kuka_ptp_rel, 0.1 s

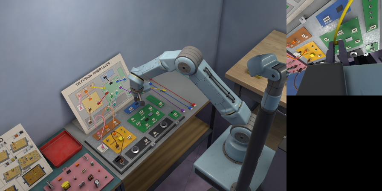R joints -15 40 1 92 -20 45 26, 630 141 145, 18 -3 -98, -27 -96 -2, 10. Torso joints 572. Base. Camera -267 877 1343, 53 -46 -71, -71 -70 -7

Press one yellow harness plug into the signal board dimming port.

PTP_REL {A1 -3.05, A2 -0.09, A3 -1.90, A4 3.83, A5 -2.80, A6 -8.67, A7 5.62}
GRIP(0.3)
